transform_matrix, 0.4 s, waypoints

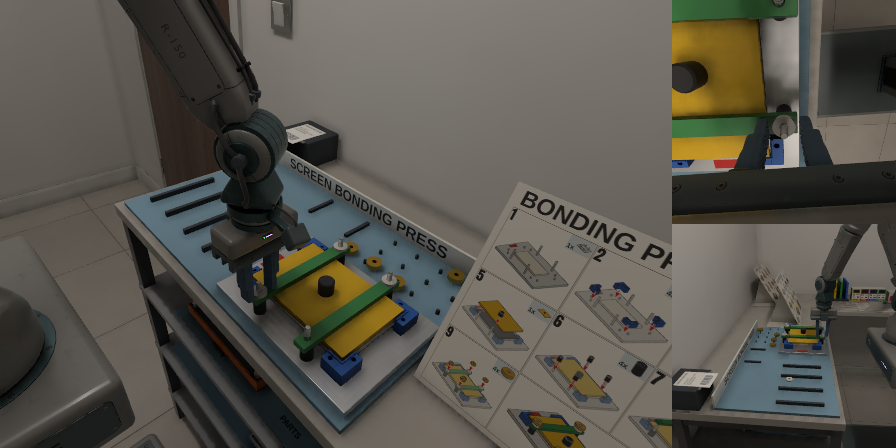R 379 -92 895, 0 0 -100, -100 -1 0, 31. Base. Camera 121 -455 1323, 62 54 -58, 69 -72 7
matrix: 0.013 -1.000 0.000 0.379 -1.000 -0.013 0.000 -0.092 0.000 0.000 -1.000 0.895; gripper: 0.031
base: 0.000 0.000 0.000

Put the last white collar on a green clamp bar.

matrix: 0.014 -1.000 0.001 0.394 -1.000 -0.014 0.000 -0.061 0.000 -0.001 -1.000 0.924
